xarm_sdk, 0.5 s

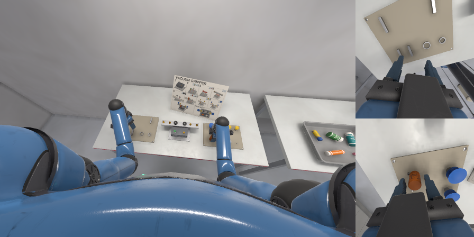R 463 -218 50, -1 0 -100, 100 2 -1, 50. L 458 383 143, 0 0 -100, -50 -87 0, 59. Base. Head 6 59. Camera 98 7 894, 51 5 -86, 10 -99 0
right.set_servo_cartesian([462.8, -218.3, 50.4, -179.7, -0.1, 91.2])
right.set_gripper_position(453)
left.set_servo_cartesian([457.7, 383.2, 142.6, -179.8, 0.0, -29.9])
left.set_gripper_position(533)
base.move(0.0, 0.0, 0.0)
head.move(5.9, 59.2)

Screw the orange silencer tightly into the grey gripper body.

right.set_servo_cartesian([462.0, -218.3, 47.8, -179.8, -0.1, 91.2])
right.set_gripper_position(92)
left.set_servo_cartesian([457.6, 383.3, 142.6, -179.8, 0.0, -29.9])
